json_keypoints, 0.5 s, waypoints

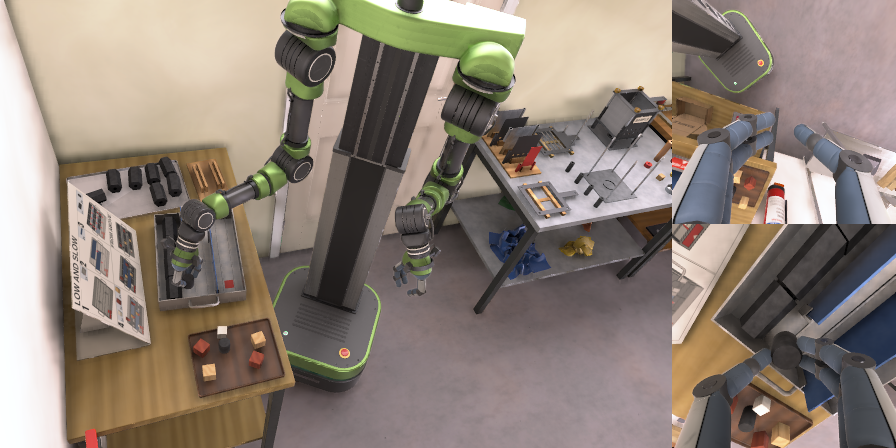R 445 -406 98, -1 0 -100, -99 17 0, 26, tips 0 -21 145, 12 22 146, -12 23 147. L 340 222 262, 0 0 -100, 64 77 0, 21, tips 0 20 146, 12 -18 146, -12 -19 147. Base. Camera 1253 70 1484, -65 -6 -76, -27 95 16
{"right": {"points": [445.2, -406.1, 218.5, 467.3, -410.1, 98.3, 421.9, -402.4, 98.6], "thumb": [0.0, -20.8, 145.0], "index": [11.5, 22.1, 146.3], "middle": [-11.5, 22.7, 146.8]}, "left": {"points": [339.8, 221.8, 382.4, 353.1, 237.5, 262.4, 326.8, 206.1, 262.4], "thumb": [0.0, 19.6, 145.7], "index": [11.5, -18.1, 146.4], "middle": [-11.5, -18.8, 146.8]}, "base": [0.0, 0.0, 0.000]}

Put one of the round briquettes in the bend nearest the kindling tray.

{"right": {"points": [446.5, -407.3, 203.7, 461.5, -410.5, 83.7, 430.7, -405.2, 83.8], "thumb": [0.0, -10.2, 141.2], "index": [11.5, 13.1, 143.4], "middle": [-11.5, 12.8, 143.8]}, "left": {"points": [339.6, 221.9, 382.4, 352.8, 237.4, 262.4, 326.8, 206.3, 262.3], "index": [11.5, -18.6, 146.4], "middle": [-11.5, -18.9, 146.8]}}
